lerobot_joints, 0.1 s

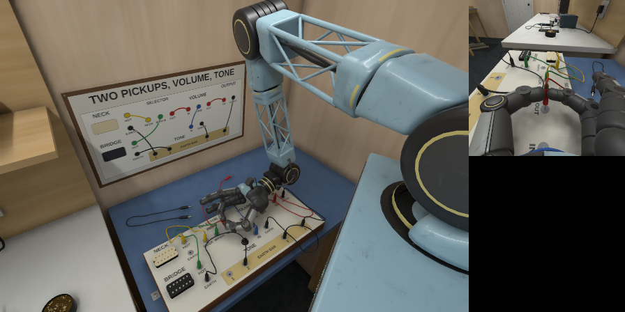R joints 29 79 -14 112 81 82 -103, 490 -81 78, 34 88 -34, 93 -36 0, 2, tips 0 -15 157, 30 94 177, 0 10 159, -30 94 177. Torso joints 778. Base. Camera 182 341 724, 44 -68 -59, -84 -55 2
{"j1.pos": 29.0, "j2.pos": 79.1, "j3.pos": -14.1, "j4.pos": 111.6, "j5.pos": 81.1, "j6.pos": 81.8, "j7.pos": -103.0, "grip.pos": 1, "thumb_x.pos": 0.0, "thumb_y.pos": -14.9, "thumb_z.pos": 157.3, "index_x.pos": 30.3, "index_y.pos": 93.6, "index_z.pos": 176.6, "middle_x.pos": 0.0, "middle_y.pos": 10.2, "middle_z.pos": 159.4, "ring_x.pos": -30.3, "ring_y.pos": 93.9, "ring_z.pos": 176.5, "t1.pos": 778.2, "forward.pos": 0.0, "left.pos": 0.0, "turn_left.pos": 0.0}

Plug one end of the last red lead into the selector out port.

{"j1.pos": 29.0, "j2.pos": 79.5, "j3.pos": -14.0, "j4.pos": 111.3, "j5.pos": 81.2, "j6.pos": 81.7, "j7.pos": -103.0, "grip.pos": 0, "thumb_x.pos": 0.0, "thumb_y.pos": -8.3, "thumb_z.pos": 154.0, "index_x.pos": 30.3, "index_y.pos": 93.8, "index_z.pos": 176.5, "middle_x.pos": 0.0, "middle_y.pos": -1.5, "middle_z.pos": 151.6, "ring_x.pos": -30.3, "ring_y.pos": 94.0, "ring_z.pos": 176.5, "t1.pos": 778.1, "forward.pos": 0.0, "left.pos": 0.0, "turn_left.pos": 0.0}
